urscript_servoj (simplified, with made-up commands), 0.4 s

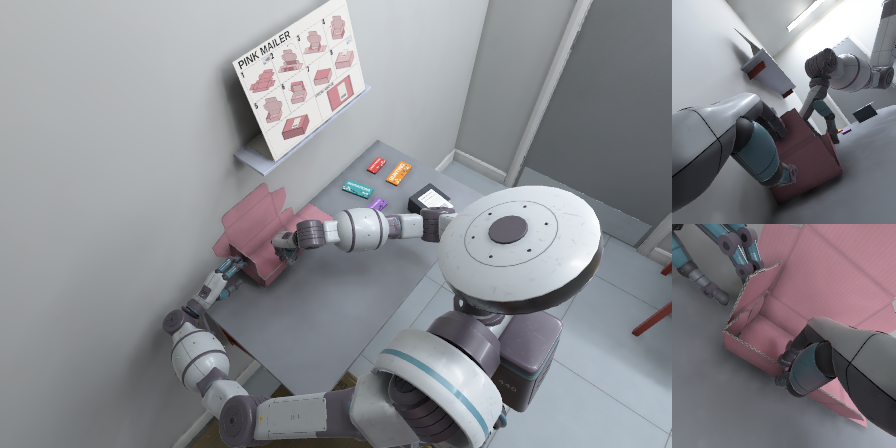R joints 50 24 -53 103 18 -83 53, 689 -4 902, -2 2 -100, 100 3 -2, 0, tips 23 47 153, 32 65 154, 7 65 153. L joints 58 34 -54 51 -22 77 73, 757 158 945, 8 -86 -51, -5 51 -86, 57, tips 22 -19 153, 29 -96 154, 6 -97 155. Torso joints 549. Base. Camera -16 449 2212, 41 -42 -81, -76 -65 -5
right: servoj([0.8769, 0.4180, -0.9278, 1.7946, 0.3084, -1.4570, 0.9187])
right: rq_move(255)
right: set_thumb([0.023, 0.047, 0.153])
right: set_index([0.032, 0.065, 0.154])
right: set_middle([0.007, 0.065, 0.153])
left: servoj([1.0101, 0.5922, -0.9370, 0.8960, -0.3867, 1.3386, 1.2684])
left: rq_move(133)
left: set_thumb([0.022, -0.019, 0.153])
left: set_index([0.029, -0.096, 0.154])
left: set_middle([0.006, -0.097, 0.155])
set_torso([0.549])
set_base([0.000, 0.000, 0.0000])

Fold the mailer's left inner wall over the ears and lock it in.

right: servoj([0.8909, 0.4060, -0.9239, 1.7495, 0.3216, -1.4318, 0.8939])
right: set_thumb([0.024, 0.078, 0.138])
right: set_index([0.029, 0.047, 0.146])
right: set_middle([0.007, 0.061, 0.152])
left: servoj([1.0136, 0.5884, -0.9394, 0.8887, -0.3903, 1.3376, 1.2685])
left: set_index([0.030, -0.097, 0.155])
